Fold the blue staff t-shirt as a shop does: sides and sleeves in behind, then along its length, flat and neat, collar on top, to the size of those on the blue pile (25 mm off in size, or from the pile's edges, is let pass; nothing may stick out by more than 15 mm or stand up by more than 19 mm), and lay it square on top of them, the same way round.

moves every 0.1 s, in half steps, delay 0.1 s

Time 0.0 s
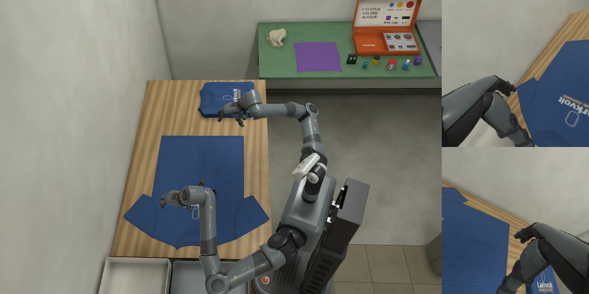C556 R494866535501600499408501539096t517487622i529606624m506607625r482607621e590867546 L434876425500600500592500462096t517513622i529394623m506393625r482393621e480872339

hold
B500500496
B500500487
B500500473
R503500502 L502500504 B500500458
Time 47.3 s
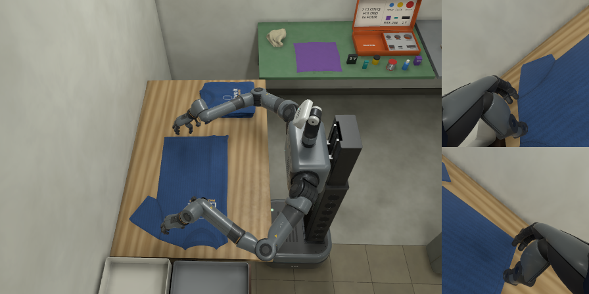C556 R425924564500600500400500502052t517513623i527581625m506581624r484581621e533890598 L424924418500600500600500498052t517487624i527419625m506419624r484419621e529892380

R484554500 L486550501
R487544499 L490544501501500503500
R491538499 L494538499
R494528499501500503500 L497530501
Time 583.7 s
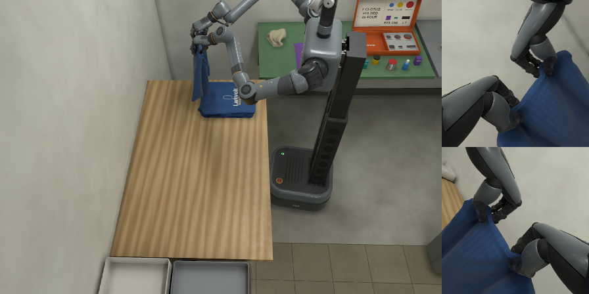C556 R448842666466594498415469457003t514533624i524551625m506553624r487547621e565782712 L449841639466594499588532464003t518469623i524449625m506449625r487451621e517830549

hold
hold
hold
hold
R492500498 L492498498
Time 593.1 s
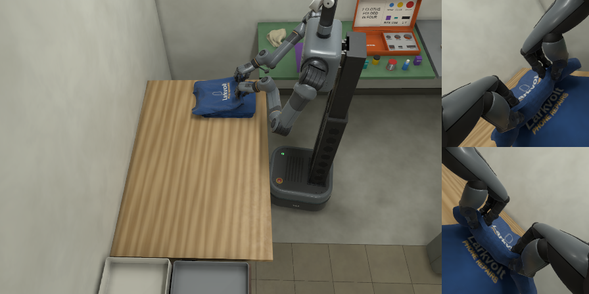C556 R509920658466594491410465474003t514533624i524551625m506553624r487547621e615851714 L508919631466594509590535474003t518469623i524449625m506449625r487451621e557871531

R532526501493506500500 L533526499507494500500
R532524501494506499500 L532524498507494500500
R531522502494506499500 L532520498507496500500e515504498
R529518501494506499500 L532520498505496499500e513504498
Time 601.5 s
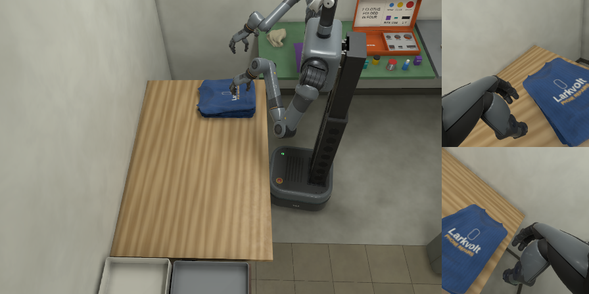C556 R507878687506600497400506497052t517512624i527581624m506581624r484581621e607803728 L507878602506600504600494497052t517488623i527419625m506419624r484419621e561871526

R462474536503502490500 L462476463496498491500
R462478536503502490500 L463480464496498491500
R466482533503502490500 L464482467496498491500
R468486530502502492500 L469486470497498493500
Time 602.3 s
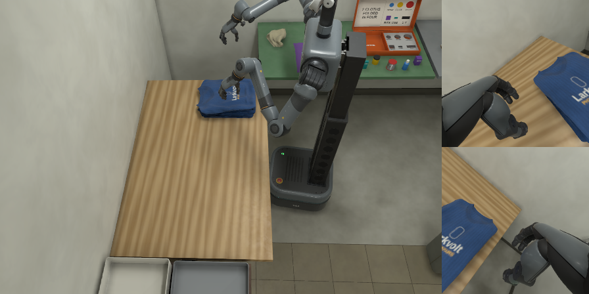C556 R495871699518598499402518500052t517512624i527581624m506581624r484581621e596807728 L494871589517598501598483500052t517488623i527419625m506419624r484419621e554868526

hold
R511504490501500503500 L510506511501502503500
R520510479500500504500 L520512521500502504500
R526514471499498506500 L529514526500502507500e509504496
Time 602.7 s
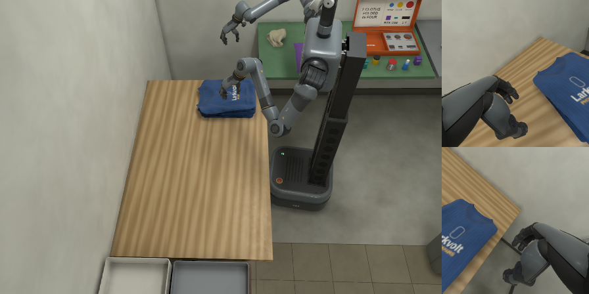C556 R496872697517599500401517500052t517512624i527581624m506581624r484581621e597807728 L496872591516599501599484499052t517488623i527419625m506419624r484419621e554868526

R530514469498498508500 L534514529502502508500e512504496
R534518467498498511500 L534518532502502508500
R535520465498498511500 L533520534504502509500
R536524463497498510500 L535524535503502511500
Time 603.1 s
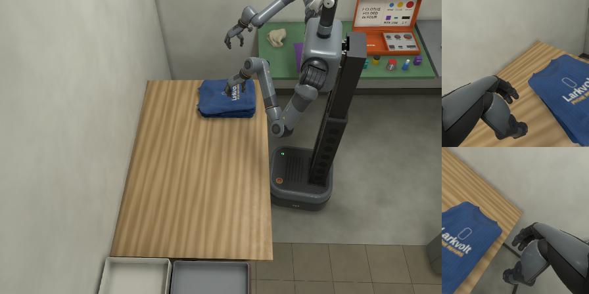C556 R503876691510600499400510498052t517512624i527581624m506581624r484581621e602805728 L502876597510600501599490498052t517488623i527419625m506419624r484419621e557870526

R536528463497496510500 L537526536503502511500
R537530462497496510500 L537530536503502511500
R539532463497498512500 L539534535503502511500
R539534463497498512500 L539536535503502511500
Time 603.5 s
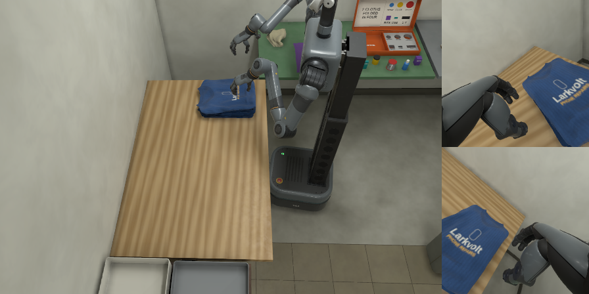C556 R510882683502600497400502496052t517512624i527581624m506581624r484581621e608805728 L510882605501600503600499496052t517488623i527419625m506419624r484419621e561872526

R539538463497496512500 L539536535504504512500
R536540463496496514500 L538540534504504512500
R534542467496496514500 L536542533503502511500e513504498
R535544469497496512500e526538495 L535544530503502511500
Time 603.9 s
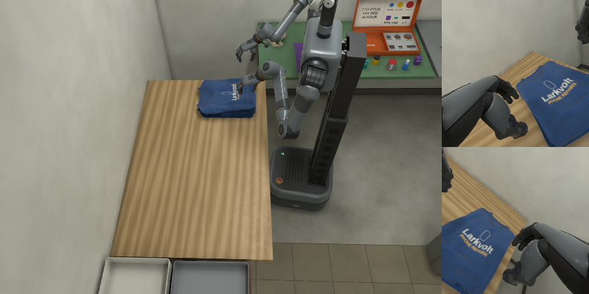C556 R518890674492600495401492494052t517512624i527581624m506581624r484581621e614810728 L518890613492600505599508494052t517488623i527419625m506419624r484419621e566873526

R534544471497498512500 L534544529503504514500
R534544471497498512500 L533544527503504514500
R532544475497496512500 L531544526503502511500
R528544477497496512500 L531546523503502511500
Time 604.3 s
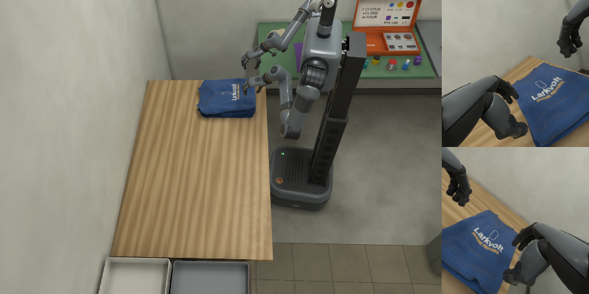C556 R526900668483598493402483492052t517512624i527581624m506581624r484581621e620820726 L525899620482598507598518492052t517488623i527419625m506419624r484419621e569874526

R526544480497498512500 L529546522504504512500
R526544480497498512500 L528544519503504511500
R525542482497496512500 L525542517503502511500e503504507
R523542486498496511500 L521540515504504509500
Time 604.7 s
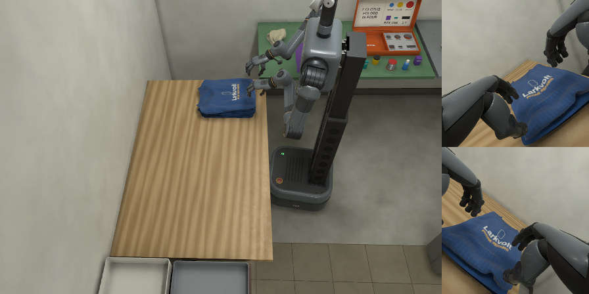C556 R531909663475596490404474490052t517512624i527581624m506581624r484581621e631832721 L531909624474596510596527490052t517488623i527419625m506419624r484419621e572875527

R520542486498496508500 L518540513502504508500
R516540489498496508500 L517540510501504505500
R514538492499496506500e541542450 L515540509501504505500
R513536494499496506500e538538448 L512536507501504505500
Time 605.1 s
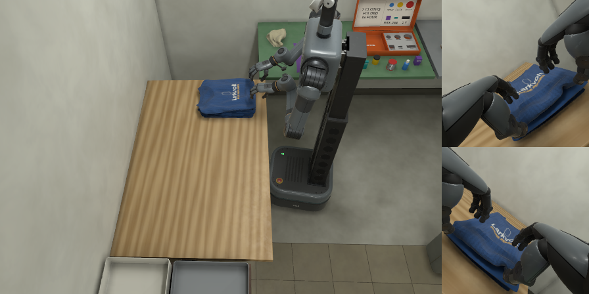C556 R535918661469594488406467488052t517512624i527581624m506581624r484581621e641843711 L535918627469594512594533488052t517488623i527419625m506419624r484419621e573876528

R510530494499498506500 L511530504501502505500
R507518497 L505516503
R503506499 L502506501
hold
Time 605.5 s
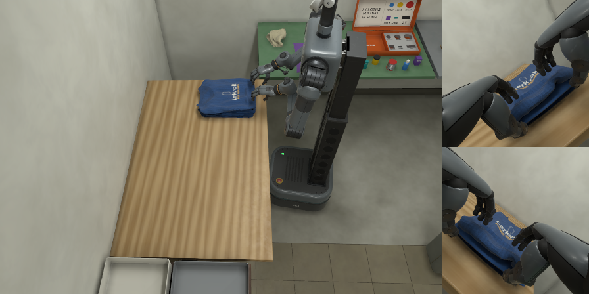C556 R537923659466593487407464487052t517512624i527581624m506581624r484581621e649850701 L537923628466593513592536487052t517488623i527419625m506419624r484419621e574876529

hold
hold
hold
hold
hold
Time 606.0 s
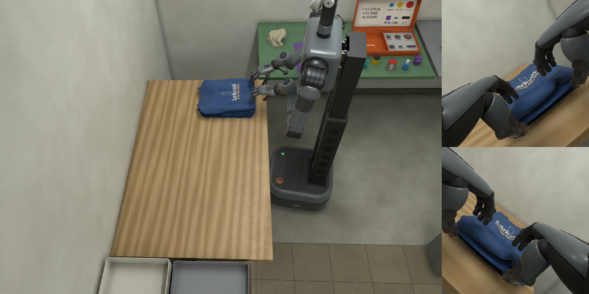C556 R537923659466593487407465487052t517512624i527581624m506581624r484581621e649850700 L537923628466593513592536487052t517488623i527419625m506419624r484419621e574876529

R498500499
hold
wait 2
R500504500 L500504500
R500510500 L500510500
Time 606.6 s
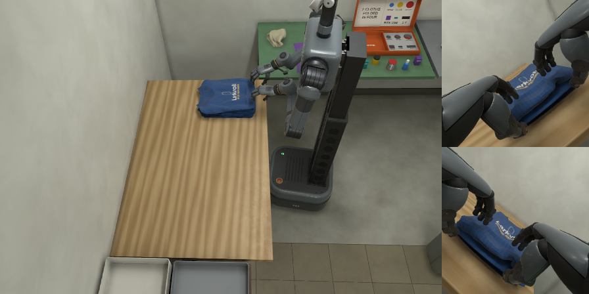C556 R537923659466593487407465487052t517512624i527581624m506581624r484581621e649850701 L537923628466593513592536487052t517488623i527419625m506419624r484419621e574876529

R500514500 L500514500
R500516500 L498516499
R498518499 L498520499
R497518501 L500520500
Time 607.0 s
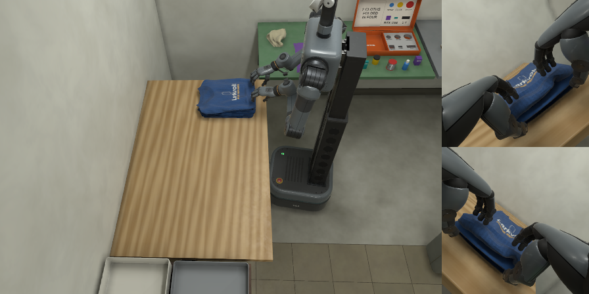C556 R537926659466593486407465487052t517512624i527581624m506581624r484581621e650853697 L537926628466593513592536487052t517488623i527419625m506419624r484419621e574876530

R499520502 L500520500
R499520502 L497520501e492500502
R500520500 L498518499
R498516499 L498516499
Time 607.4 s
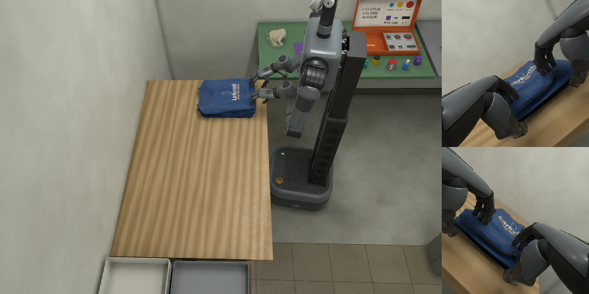C556 R537930659466593486407465487052t517512624i527581624m506581624r484581621e651857690 L536930628466593513592536487052t517488623i527419625m506419624r484419621e573876531

R498516499 L498516499
R499512502 L499512502
L500506500
R500502500 L500504500
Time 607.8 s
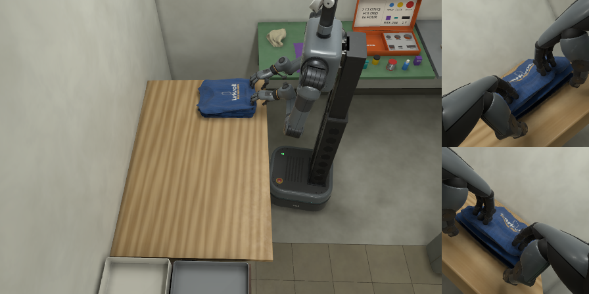C556 R536934659466593486407464487052t517512624i527581624m506581624r484581621e652860684 L536933628466593513592536487052t517488623i527419625m506419624r484419621e573877531

hold
Lm500500501
Li500501500
hold
Rm500499500
R499502502
L497502501
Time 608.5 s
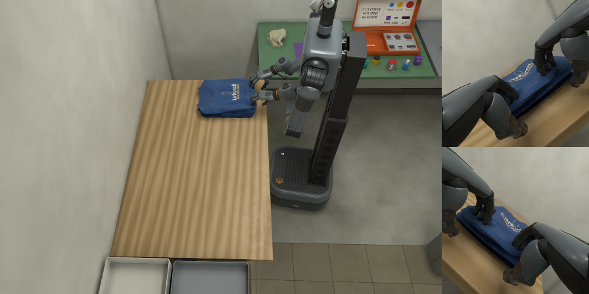C556 R537934659466593486407464487052t517512624i527581624m506581624r484581621e652860684 L536934628466593513592536487052t517488623i527419625m506419625r484419621e573877531

hold
hold
L500500500m500500499
R500502500 L500502500
R500506500 L500506500
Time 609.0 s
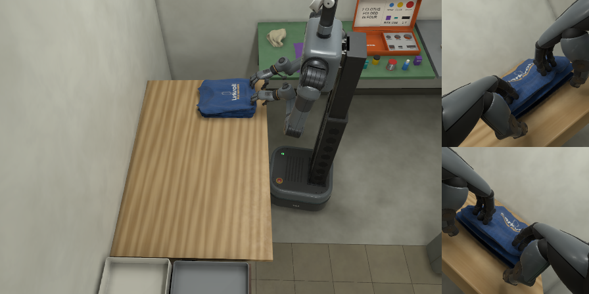C556 R536934659466593486407464487052t517512624i527581624m506581624r484581621e652860683 L536934628466593513592536487051t517488623i527419625m506419624r484419621e573877531

R500506500 Lm500499500
L500504500
Rm500500501
Lm500500501
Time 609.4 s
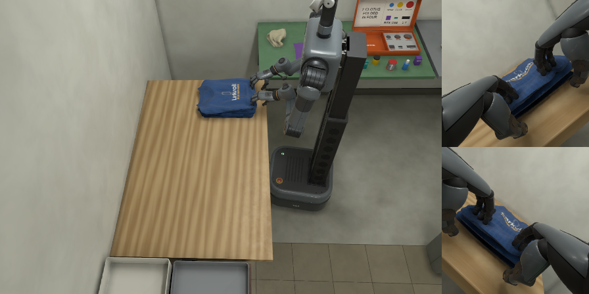C556 R536935659466593486408464487052t517512624i527581624m506581625r484581621e652861682 L536934628466593513592536486052t517488623i527419625m506419624r484419621e573877532

Li500500499
Lr500500501
hold
R500502500m500501499
R500506500 L499506502
hold
R500504500 L498506499i500501501
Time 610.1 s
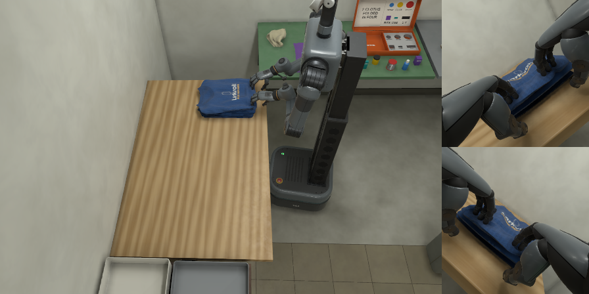C556 R537935659466593486408464487052t517512624i527581624m506582624r484581621e652861681 L536935629466593513592536487052t517488623i527419624m506419625r484419622e573877532

Rr500499500 Lr500500499
hold
Rm500499500
R497498501 L498500499m500499500
R500492500 L500494500
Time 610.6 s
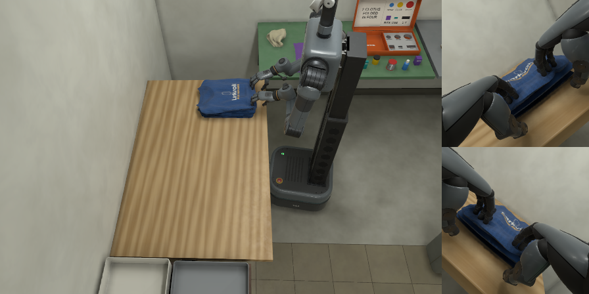C556 R537935659466593486408464487053t517512624i527581624m506582624r484581621e652862680 L536935628465593513592536487052t517488623i527419625m506419625r484418621e573877532

R500484500m500499501 L500486500
R500478500 L500478500
R500474500 L500474500
R501472498 L502474501m500501500
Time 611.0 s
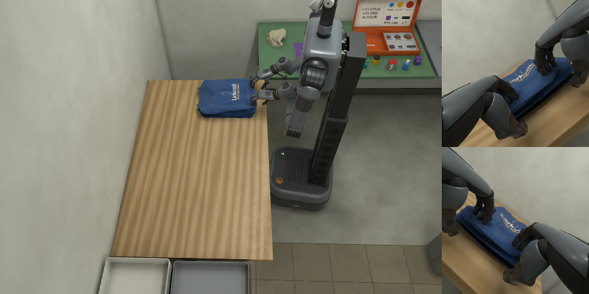C556 R537932659466593486407465487052t517512624i527581624m506581625r484581621e652859687 L536932628466593513592536486052t517488623i527420625m506418625r484419621e574877531

R501472498 L503474499i500499500
R501472498m500501499e485470549 L503474499
R501476498 L500476500
R502480501 L500480500e492498498
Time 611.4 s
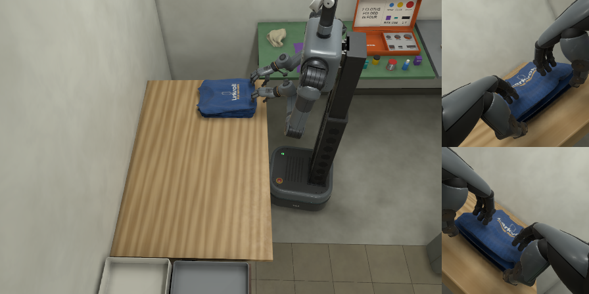C556 R537926659466593487407465487052t517512624i527581624m506581625r484581621e649852697 L537926628466593513592536486052t517488623i527419625m506419625r484419621e574876530

R502486501 L502486501
R501494498
hold
hold
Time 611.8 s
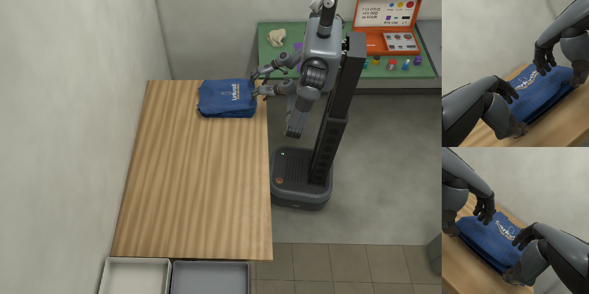C556 R537923659466593487407465487052t517512624i527581624m506581624r484581621e648849701 L537923628466593513592536487052t517488623i527419625m506419625r484419621e573876529

hold
R474490496498498492500 L477492503501502491500
R452484499499498483500 L455484506501502482500
R444490508500500477500r500501500 L442486507502500478500
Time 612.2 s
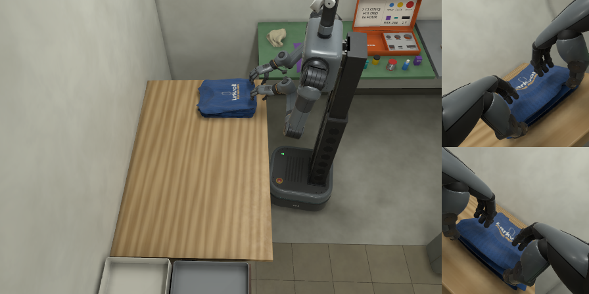C556 R534921659469594486406468487052t517512624i527581624m506581624r484581621e643848707 L534922629470594513594532486052t517488623i527419625m506419625r484419621e572876529

R447498508498500476500 L440492506502500480500
R449500504499500478500 L444496504502500480500e470492503
R448502501500500481500 L448502501501500479500e467492508
R445508502500500481500 L447508503500500481500e471492510
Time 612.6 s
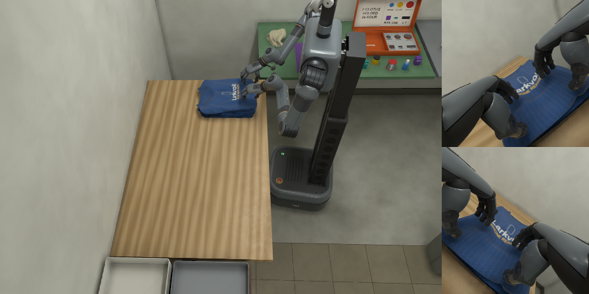C556 R523922660486598485402484487052t517512624i527581624m506581624r484581621e618839720 L522921630485598515598517486052t517488623i527419625m506419625r484419621e567875530

R446516505500500481500 L446516505500500484500e474494512
R460520504500500484500 L460520504500500484500
R477522503501500487500 L478522501500500488500
R494524499500500493500 L496526500501500494500
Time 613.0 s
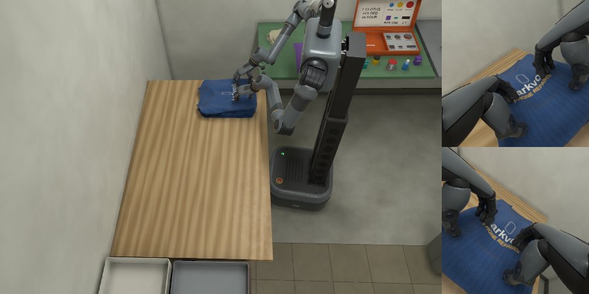C556 R513926661498599485401496486052t517512624i527581624m506581624r484581621e601837722 L513925631498599515599504486052t517488623i527419625m506419625r484419621e562873532

R501528498 L501530498
R503526499 L503526499
R500520500 L500522500
R499514502
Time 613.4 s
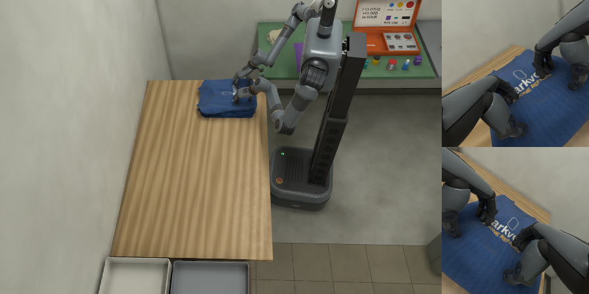C556 R513931661500599485401498486052t517512624i527581624m506581624r484581621e598839720 L513930631500599515599502486052t517487623i527419625m506419625r484419621e562874533

R498504499
R498492499m500500501 L498492499m500499500r500500501
R496480500e493482508 L496480500
R493476500m500499501e490480508 L493476500
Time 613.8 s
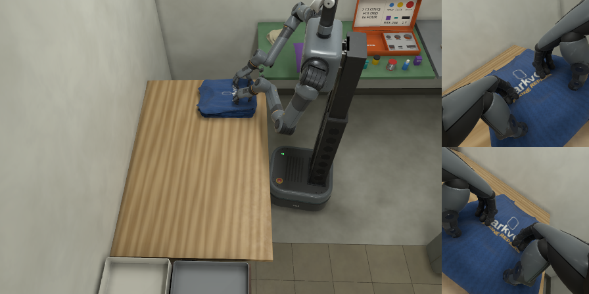C556 R513930661500599485401498486052t517512624i527581624m506581625r484581621e598840720 L512930631500599515599502487052t517488623i527419625m506419624r484419621e562874533

R487478502e487484506 L486478501
R473486498e477492500 L472486500
R462494498m500500499 L461494500
R463500499 L462500501
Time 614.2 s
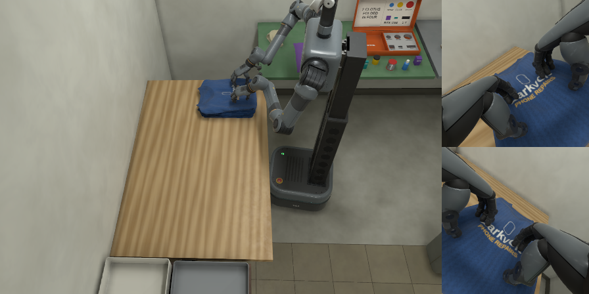C556 R508927661500599485401498487052t517512624i527581624m506581625r484581621e595837721 L508926631500599515599502487052t517488623i527419625m506419624r484419621e560873533

R471504501 L474502501
R484508500 L486508501e487494502
R496514500 L493514500
R497522501 L497522498
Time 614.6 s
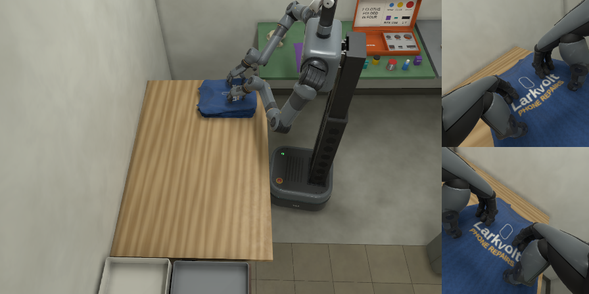C556 R503928661500599485401498486052t517512624i527581624m506581624r484581621e590838719 L503927631500599515599502486052t517488623i527419625m506419624r484419621e557872535

R497526501 L500526500
R500518500 L500518500
hold
Lr500500499
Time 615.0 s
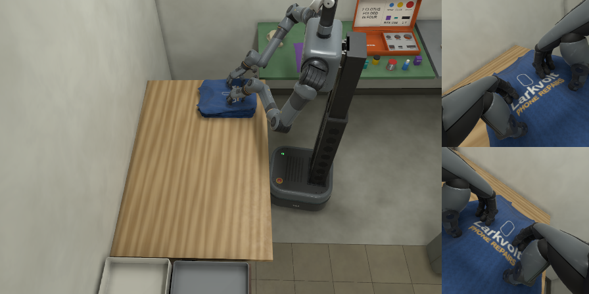C556 R503932661500599485401498486052t517512624i527581624m506580624r484581621e590841718 L502931631500599515599502486052t517487623i527419625m506419624r484419621e557872535

R500504500m500501501
L500504500
hold
Rt500501500 Lm500500501
Ri500500501
Lt501500501
Rm500501500
Lr500501501
hold
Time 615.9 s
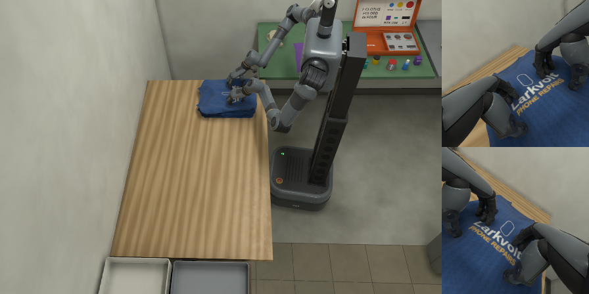C556 R503932661500599485401498486052t517512624i527581625m506581625r484581621e590841718 L502931631500599515599503486052t517487624i527419625m506419625r484419621e557872535

hold
R500488500i500500499 L501488498498500499500
R500472500m500501500 L501472498
R499460502501502498500 L499460497t500501499m500500499
R500454504503502499500 L499452495497498501500r500499500
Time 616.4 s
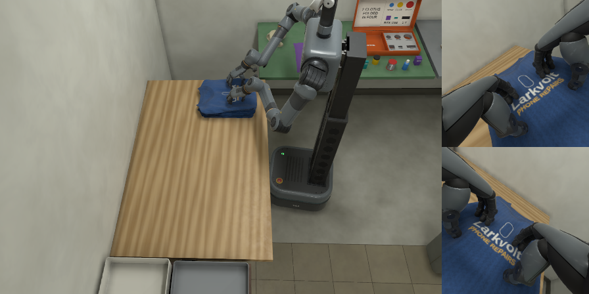C556 R503929661500599485401498486052t517513624i527581625m506581625r484581621e590839719 L502928631500599514599502486052t517487624i527419625m506419625r484419621e557872535

R500450504 L500448493
R499448506503502499500m500499500 L500448493e488492493
R499446509 L498448492497498498500
R498446511504502498500e494452515 L496446488495498497500
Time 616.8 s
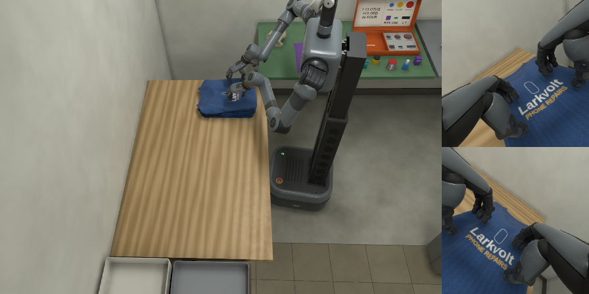C556 R503918662500599487401499488052t517513624i527581624m506582625r484582621e591832722 L502917629499599513599502487052t517488623i527419625m506419624r484419621e556871533

R497446512503502495500 L495444485496498495500
R495446516503502495500 L497446482496496495500
R495446520504502493500 L496446476496496495500
R495444525504504493500 L495446474494496494500
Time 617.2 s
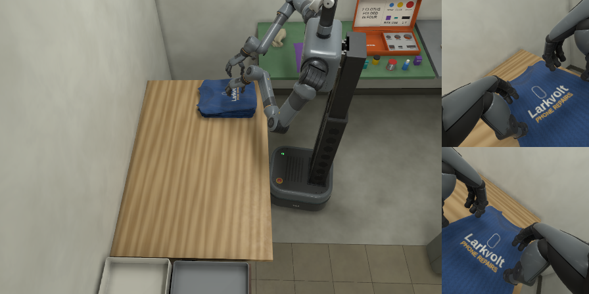C556 R502907665503599489401501490051t517513624i527581624m506581625r484582621e590821725 L501906626502599510599499490052t517488623i527419625m506419624r484419621e553870533

R494444526504504493500 L492446470495498492500e485486491
R493446531506504494500 L493446465495498492500e485486486
R491448534506504494500 L491448460496496495500e488488486
R492450537504502493500 L492452458496496495500
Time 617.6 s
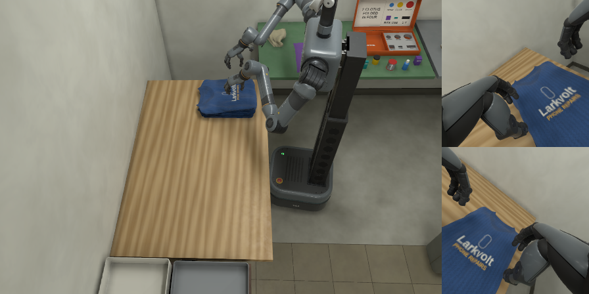C556 R500895672507599493400506493051t517513624i527581624m506581625r484582621e590811726 L500894619507599507599494492052t517488623i527419625m506419624r484419621e551867531

R491452542504502493500 L492454455494496494500
R490454543503504495500 L491456453494496494500
R490458543505504496500 L489458452496498495500
R489462545506504494500 L489462452496498495500
